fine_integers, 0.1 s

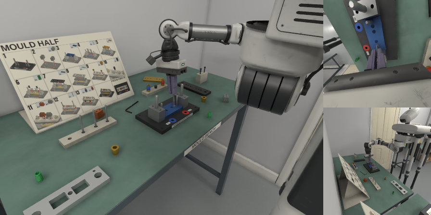R 589 -118 92, -17 -1 -98, 98 5 -17, 4. Base. Camera 138 403 418, 60 -62 -51, -70 -71 4
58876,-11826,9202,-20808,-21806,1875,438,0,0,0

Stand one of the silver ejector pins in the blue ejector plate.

58971,-11854,9099,-20959,-21961,1589,49,8,0,1
